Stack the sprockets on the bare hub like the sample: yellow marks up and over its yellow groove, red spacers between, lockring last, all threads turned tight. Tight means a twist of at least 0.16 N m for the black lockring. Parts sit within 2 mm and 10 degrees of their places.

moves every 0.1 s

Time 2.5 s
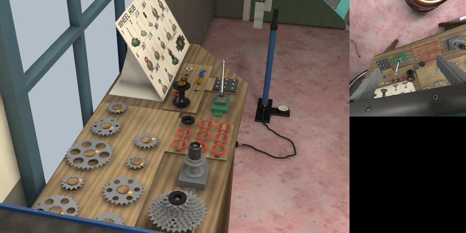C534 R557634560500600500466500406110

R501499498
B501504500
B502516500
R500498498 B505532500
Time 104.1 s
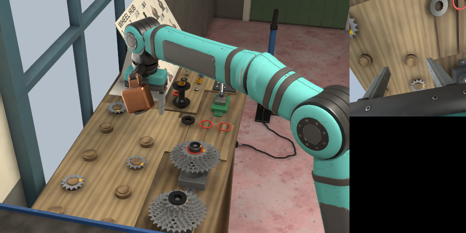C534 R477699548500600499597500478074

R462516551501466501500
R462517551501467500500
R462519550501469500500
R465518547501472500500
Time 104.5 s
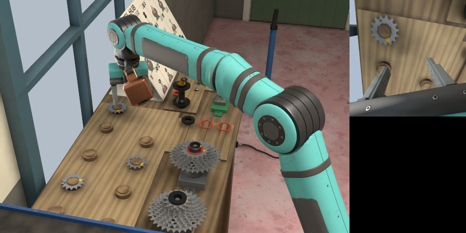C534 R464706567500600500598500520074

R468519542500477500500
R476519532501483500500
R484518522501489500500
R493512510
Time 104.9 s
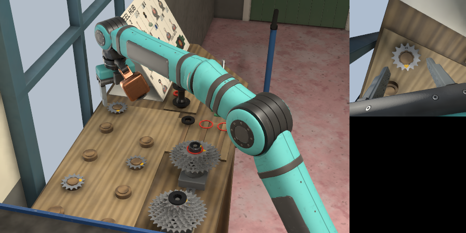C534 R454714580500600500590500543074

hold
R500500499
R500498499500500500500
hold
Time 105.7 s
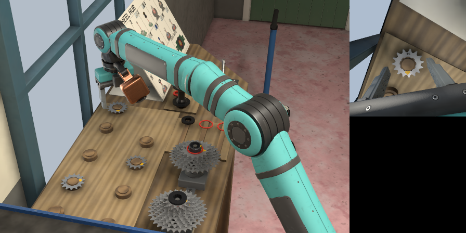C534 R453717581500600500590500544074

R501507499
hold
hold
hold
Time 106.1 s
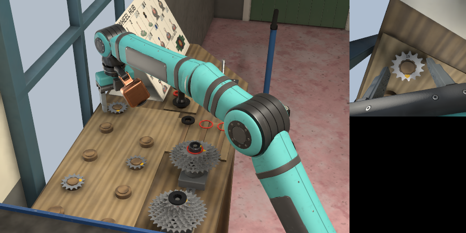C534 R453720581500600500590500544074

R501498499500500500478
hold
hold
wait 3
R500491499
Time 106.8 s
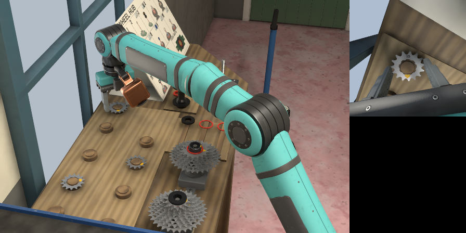C534 R453719581500600500590500544063

R502484496
R511476484
R522474470
R532473456
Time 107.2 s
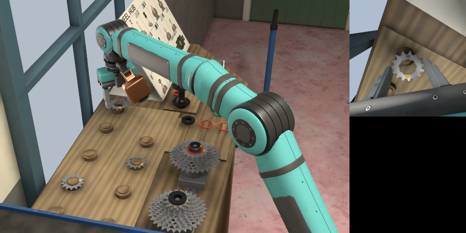C534 R456713577500600500590500544063

R536475450
R538478447
R538479448500502500500
R536481450500511500500
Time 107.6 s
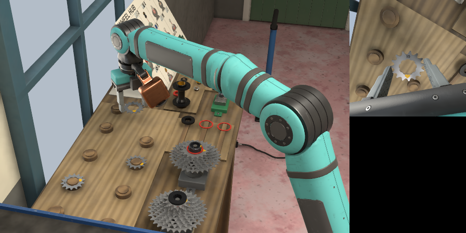C534 R470706559500600501590500544063

R533483455499523500500
R526487463499538500500
R521489471499548500500
R517491476500555500500
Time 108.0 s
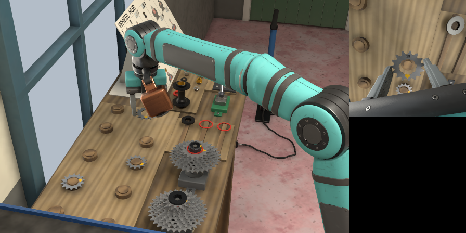C534 R480701545500600500600500505063

R516492479500557500500
R515492480500558500500
R514492480500557501500
R513493481500557501500
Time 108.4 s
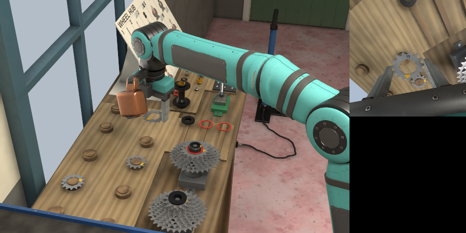C534 R485698538500600500578500438063

R514493481500557501500
R513494482500557500500
R513493482500557500500
R512494482500557500500
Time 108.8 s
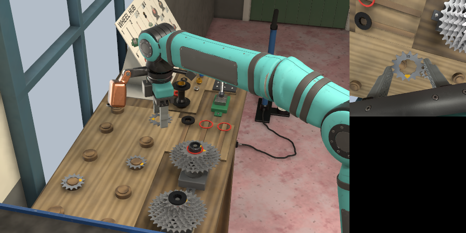C534 R489697532500600500518500402063

R513493482500557501500
R513494482500557501500
R512494483500558500500
R512494483500558500500
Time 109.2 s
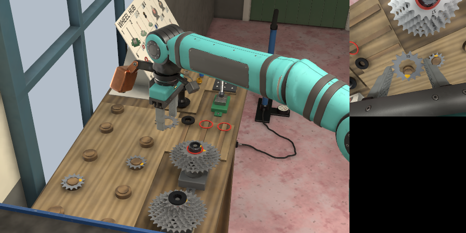C534 R494695526499600500448500415063

R512494483500558500500
R513493482500557500500
R513494482500557500500
R512495482500557499500
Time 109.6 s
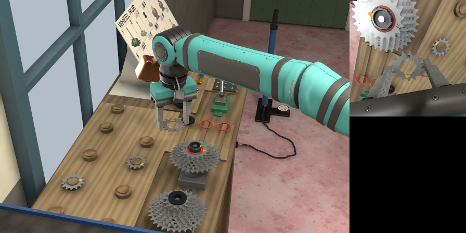C534 R498693520499600500404499471063

R513494482500557500500
R513494481500557500500
R514494481500558500500
R514495480500558500500
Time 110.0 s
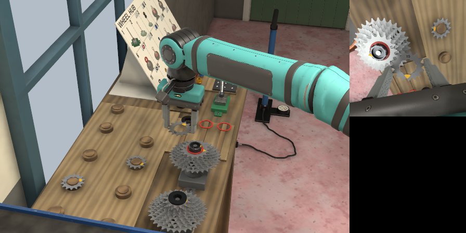C534 R503692513499600500409499541063

R515495480500558500500
R516494478500557500500
R516496477499556500500
R515500478499550500500
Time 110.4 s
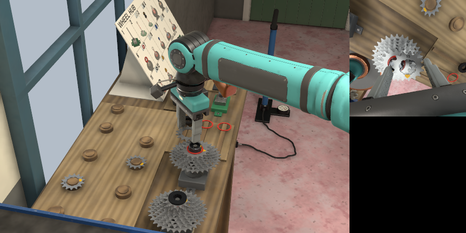C534 R508690506499600501459499591063

R513505481499542500500
R509504488500526500500
hold
hold
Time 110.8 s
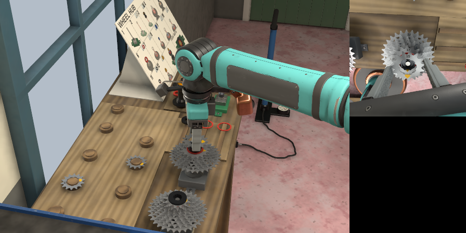C534 R512692501499600501497499600063

R500499499499500500500
hold
R501499499500501500500
hold
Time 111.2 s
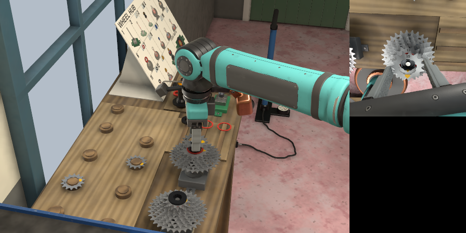C534 R511692501499600500497500600063

R501498499
R501499499
R501504499
R501509499
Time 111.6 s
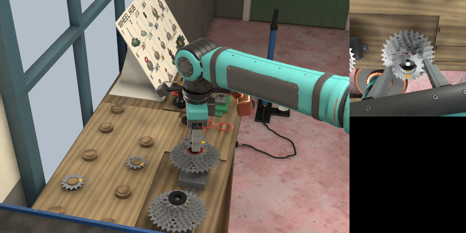C534 R512693501500600500498499600063

R501511499
R501509499
R501508500
R501507499
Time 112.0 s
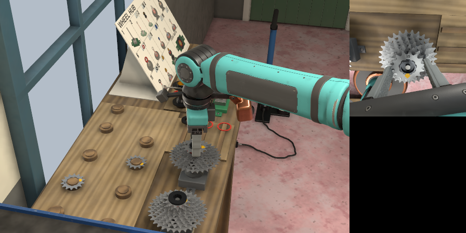C534 R512697501500600501498499600063

R501505499
R501502499
hold
hold
R501499499500500500510
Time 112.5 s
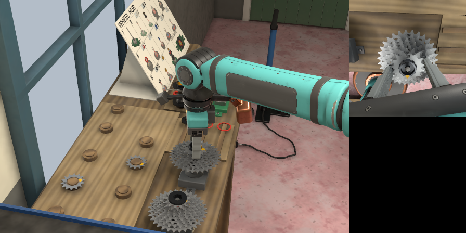C534 R512698501499600500498500600063

R501499499500500500508
hold
hold
R501492500
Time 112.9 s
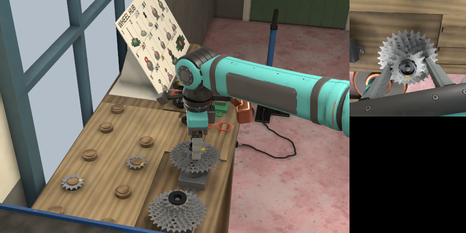C534 R512698501500600500498500600071

R501481502
R503476513500500500478
R506479530
R509491546
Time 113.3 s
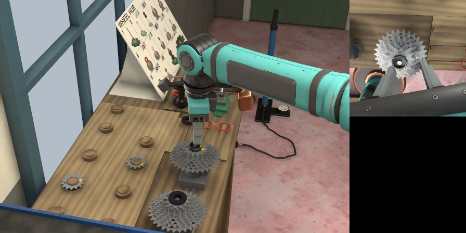C534 R513691508500600500498500600049

R511501554
R512509556
R512514556
R512517555
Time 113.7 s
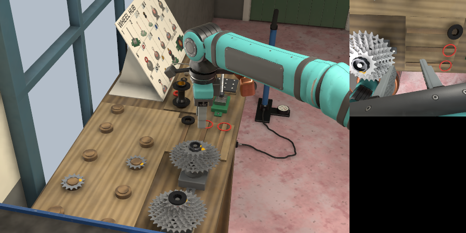C534 R517695528499600500498500600049

R511520554
R511522552
R510525551
R510527546
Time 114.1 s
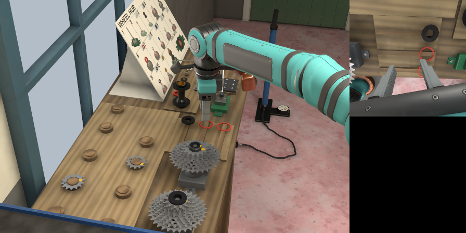C534 R521703548499600500498500600049

R508529540
R506529529
R504526517
R503519507
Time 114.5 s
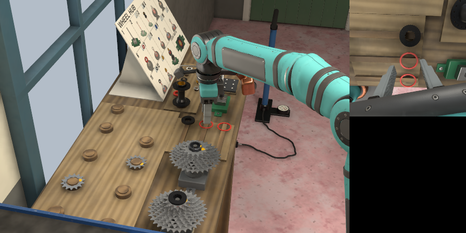C534 R523714558500600500498500600049

R501510501
hold
R500499499
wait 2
R501505499
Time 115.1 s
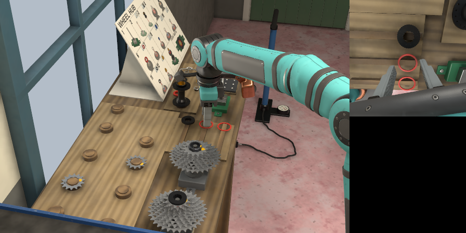C534 R523716558500600500498500600049

R501510499
R501512499
R501507500
R501502499
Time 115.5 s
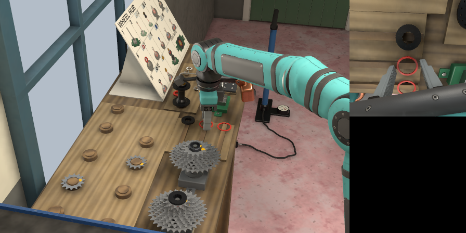C534 R523720559500600500498500600049

hold
R500499498500500500481
hold
hold
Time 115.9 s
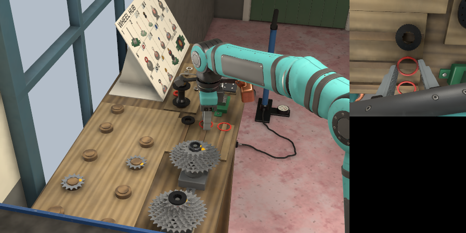C534 R523720559500600500498500600042

hold
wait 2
R500485495
R499472489
R496460475
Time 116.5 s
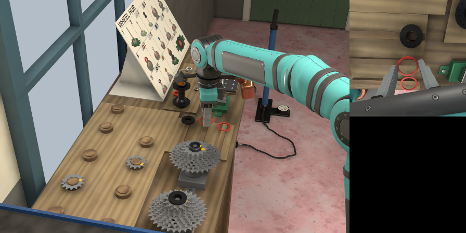C534 R522714556500600500498500600042

R493459461
R491462449
R490465443
R489469440
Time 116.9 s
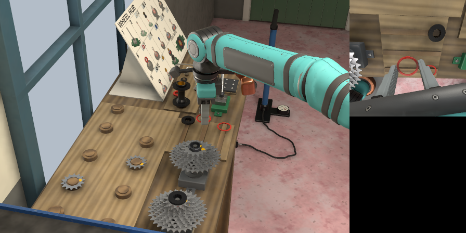C534 R519701539500600501498499600042

R489472439
R489475438
R489477438
R489481440
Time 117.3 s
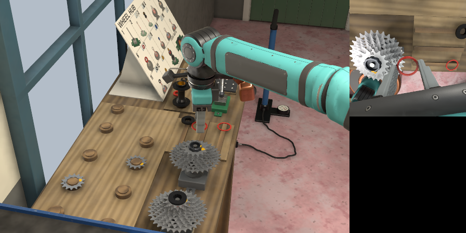C534 R515693520500600501498499600042

R490485445
R493494456
R495502469
R497505483
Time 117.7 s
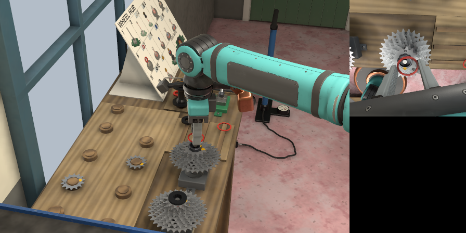C534 R512691502500600501498499600042

hold
hold
hold
R501504500
R501509500
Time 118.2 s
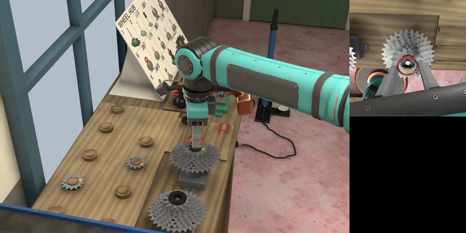C534 R512692501500600500498500600042

R501512500
R501509499
R501507499
R501506499
